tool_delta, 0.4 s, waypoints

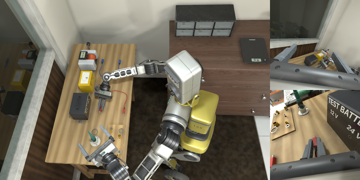R -345 1475 709, -25 58 -78, -95 0 31, 13. L -279 1050 364, -63 7 77, 77 -10 63, 110. Base. Camera 1503, -7 87 49, 100 8 0

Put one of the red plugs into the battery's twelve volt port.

R538497489463500526487 L500500500 B500500500
